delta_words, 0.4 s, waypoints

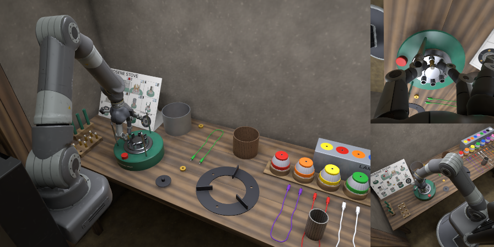R -354 838 1108, 1 100 5, 23 -5 97, 23, tips 0 -24 176, 30 123 158, 0 22 178, -30 121 160. Base. Camera 1764, -5 58 81, 100 8 0

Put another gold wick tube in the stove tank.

R left 1 up 30 ccw 1 open 12t500494500i500502498m500506500r500503497
